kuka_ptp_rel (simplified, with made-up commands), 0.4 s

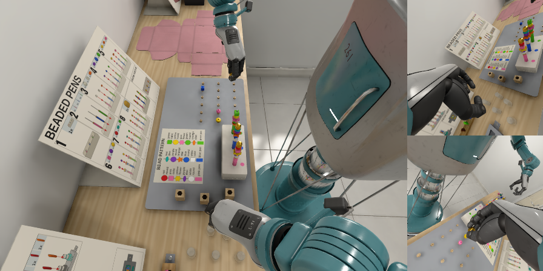R joints 96 54 -109 112 117 -51 -63, 370 -158 173, 1 0 -100, -28 96 -1, 7, tips 15 35 124, 24 56 126, 7 59 126. L joints 84 88 -90 130 73 -46 16, 393 311 212, 0 0 -100, -86 51 0, 13, tips 17 -27 106, 17 -66 107, 6 -44 74. Torso joints 359. Base. Camera 438 398 660, 2 -55 -84, -100 -3 -1

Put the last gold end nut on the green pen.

R: PTP_REL {A1 0.07, A2 -16.44, A3 5.64, A4 -6.58, A5 4.20, A6 -7.90, A7 -3.93}
R: GRIP(0.0)
R: SET_thumb({thumb_x 0.7, thumb_y -0.7, thumb_z -0.4})
L: GRIP(13.1)
